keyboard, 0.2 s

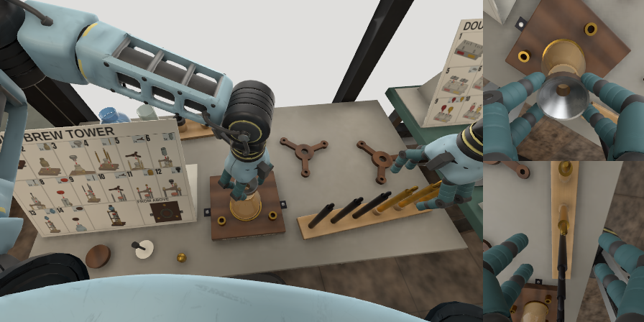R 366 409 195, 0 100 0, 24 0 -97, 69, tips 19 -43 131, 19 43 131, -19 43 131, -19 -43 131. L 10 442 214, 0 100 0, 72 0 70, 34, tips 18 25 131, 19 -26 131, -19 -27 131, -19 26 131. Base. Camera 616, 0 85 52, 100 0 0

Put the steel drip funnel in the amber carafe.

L> f3 x15
